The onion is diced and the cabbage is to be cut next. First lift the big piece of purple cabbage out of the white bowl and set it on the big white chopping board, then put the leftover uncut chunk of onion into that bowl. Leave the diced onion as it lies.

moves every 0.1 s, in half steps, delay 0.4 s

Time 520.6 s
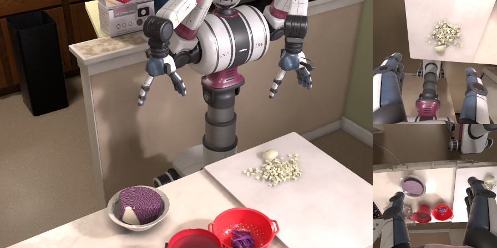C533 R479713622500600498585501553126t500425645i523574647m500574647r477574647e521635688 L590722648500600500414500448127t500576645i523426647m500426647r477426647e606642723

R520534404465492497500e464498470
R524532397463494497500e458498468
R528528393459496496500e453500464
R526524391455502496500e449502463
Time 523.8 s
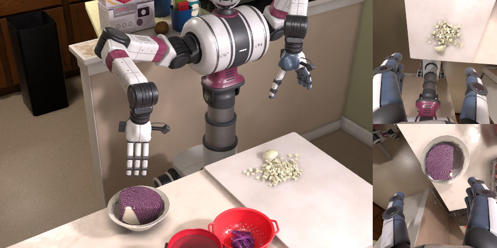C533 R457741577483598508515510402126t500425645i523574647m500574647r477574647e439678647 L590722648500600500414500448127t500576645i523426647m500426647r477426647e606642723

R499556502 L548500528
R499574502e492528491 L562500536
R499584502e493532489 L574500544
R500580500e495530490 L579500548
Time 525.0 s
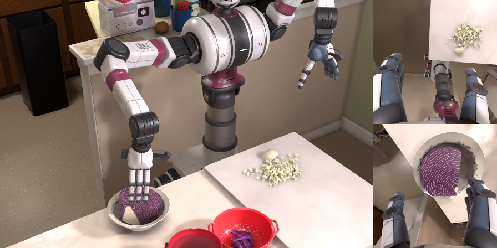C533 R457766577483598508515511402126t500425645i523574647m500574647r477574647e438687643 L620722666500600499414499448127t500576645i523426647m500426647r477426647e625638742

L520500510
hold
hold
hold
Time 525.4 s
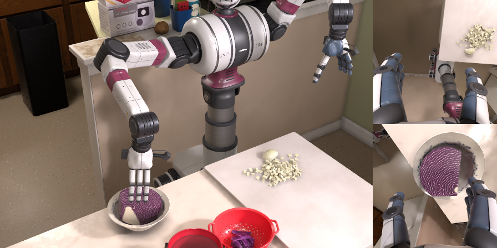C533 R457766577483598508515511402126t500425645i523574647m500574647r477574647e438687643 L635722675500600499414499448127t500576645i523426647m500426647r477426647e633639751

R501512498 L500500500
R501526496
R500540494500498500500
R498546493
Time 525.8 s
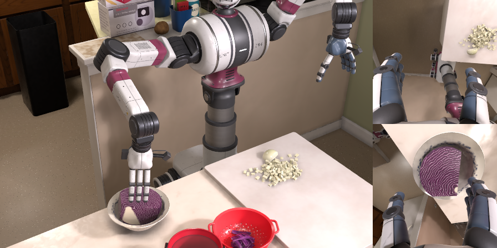C533 R457766577483598508515511402126t500425645i523574647m500574647r477574647e438687643 L637722676500600500414500448127t500576645i523426647m500426647r477426647e634639752

R499546496
R501540498
R500532500
R499526502t500504500i500496500m500496500r500496500e499514496
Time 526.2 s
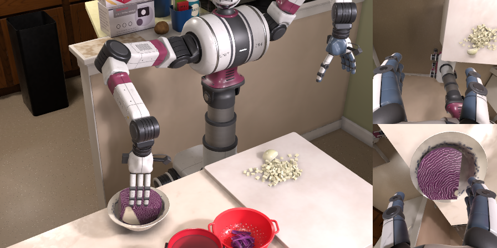C533 R457771577483598508515511402126t500425645i523574647m500574647r477574647e439688642 L637722676500600500414500448127t500576645i523426647m500426647r477426647e634639752

R500520500t500505502i500497501m500497501r500497501e499512497
R500514500t500503500i500497500m500497500r500497500e498508499
R500506500t500506502i500497501m500497501r500497501
Rt500514504i500493502m500493502r500493502
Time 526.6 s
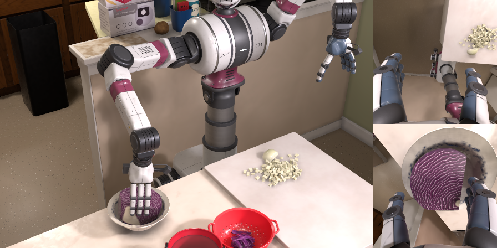C533 R457780576483598508516511402126t500425645i523574647m500574647r477574647e441690639 L637722676500600500414500448127t500576645i523426647m500426647r477426647e634639752

Rt500502500i500499500m500499500r500499500
Rt500506502i500497501m500497501r500497501
Rt500496496i500500498m500500498r500500498
Rt500498497
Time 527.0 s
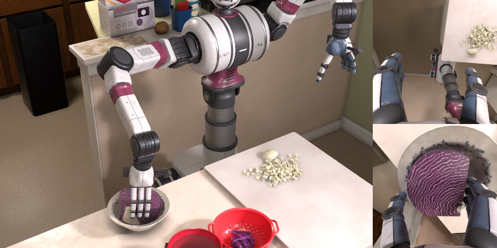C533 R457783576483598508516511402123t500429646i523570647m500570647r477570647e441692639 L637722676500600500414500448127t500576645i523426647m500426647r477426647e634639752

Rt500498497i500499498m500499498r500499498
Rt500502498i500497499m500497499r500497499
Rt500503500i500495500m500495500r500495500
Rt500504500i500495500m500495500r500495500
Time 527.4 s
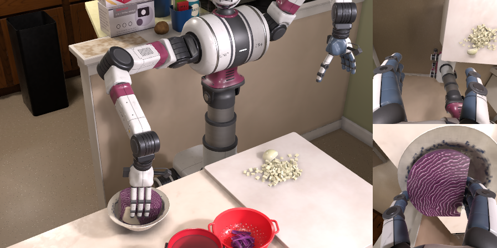C533 R457783576483598508516510402113t500435647i523566648m500566648r477566648e441692639 L637722676500600500414500448127t500576645i523426647m500426647r477426647e634639752

Rt500503500i500499500m500499500r500494500
Rt500503500r500500501
R499500502r500501500
Rt500503500
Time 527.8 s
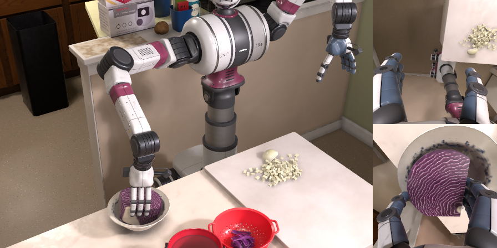C533 R457783576483598508516510402109t500436645i523563646m500563646r477563646e441692639 L637722676500600500414500448127t500576645i523426647m500426647r477426647e634639752

Rt500503500
Rt500499500i500498500m500498500r500499500
Rt500508501i500493501m500493501r500494501
Rt500518502i500488502m500488502r500489502
Rt500524501i500486502m500486502r500487502
hold
Ri500487502m500487502r500488502
Rr500488501
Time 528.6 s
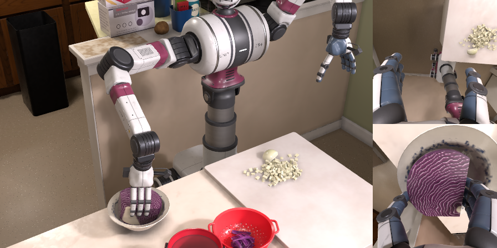C533 R457783576483598508516510402104t500440645i523562646m500562646r477561646e441692639 L637722676500600500414500448127t500576645i523426647m500426647r477426647e634639752

Ri500487501r500488501
Rt500520500m500488501
R500494500
R500480500
R500456500
R502432501
R506410500499496502500
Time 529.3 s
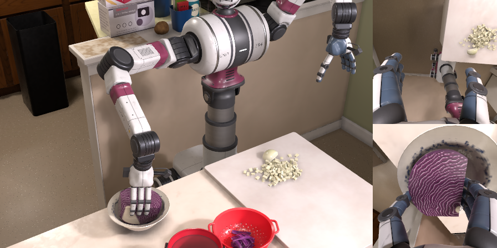C533 R457783576483598508516510402097t500444646i523559647m500558647r477558647e441692639 L637722676500600500414500448127t500576645i523426647m500426647r477426647e634639752

R515396500499488502500e495468515
R533402502500484500500
R560418504502480501500
R587444504502480501500
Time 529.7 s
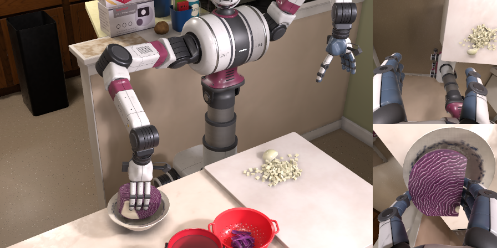C533 R457775576483598508516510402096t500444646i523558647m500558647r477558647e439689641 L637722676500600500414500448127t500576645i523426647m500426647r477426647e634639752

R604472504500482500500
R610494505500484500500e557480474
R610502505500484500500
R610506505501484498500
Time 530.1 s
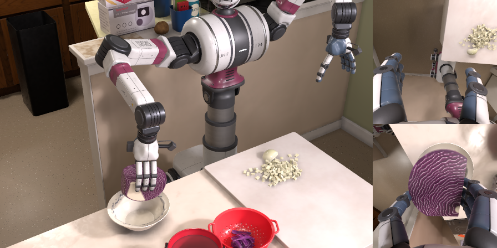C533 R464756576482598506526510404096t500444646i523558647m500558647r477557647e440682643 L637722676500600500414500448127t500576645i523426647m500426647r477426647e634639752

R611504506501484498500
R611504506501484498500
R610504505499486497500e572496477
R608504505498486499500e574502479
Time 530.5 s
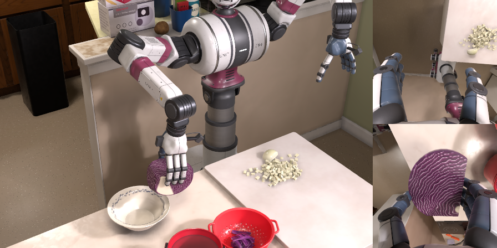C533 R486754577480598504538511408096t500444646i523558647m500558647r477557647e453676638 L637722676500600500414500448127t500576645i523426647m500426647r477426647e634639752

R610504505498484499500
R610504505501484498500
R610502505501484498500
R610502505499484497500
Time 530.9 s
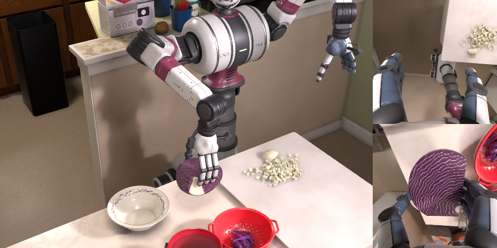C533 R509755578480598502549511413096t500444646i523558647m500558647r477557647e469674633 L637722676500600500414500448127t500576645i523426647m500426647r477426647e634639752

R610504505499484497500e584520493
R607508507498484499500
R607516507498484499500
R601530505500484500500
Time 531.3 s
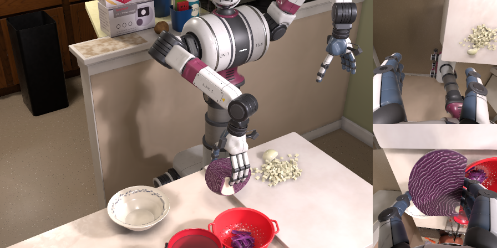C533 R532757579480598500558512420096t500444646i523558647m500558647r477557647e487675630 L637722676500600500414500448127t500576645i523426647m500426647r477426647e634639752

R589550505500482500500
R568562503499484497500
R546566502499486497500
R527556500498490499500
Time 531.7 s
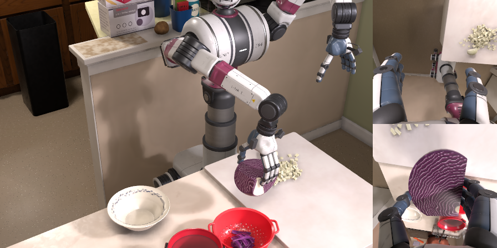C533 R555759580481598497567511427096t500444646i523558647m500558647r477557647e506680629 L637722676500600500414500448127t500576645i523426647m500426647r477426647e634639752

R513540500498494499500e509530497
R504526499
R500520500
R500514500
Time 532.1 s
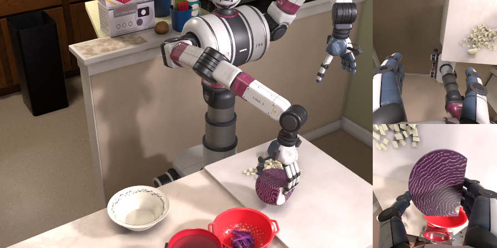C533 R571772581481598496575511435096t500444646i523558647m500558647r477557647e521691630 L637722676500600500414500448127t500576645i523426647m500426647r477426647e634639752

hold
hold
hold
R500498500
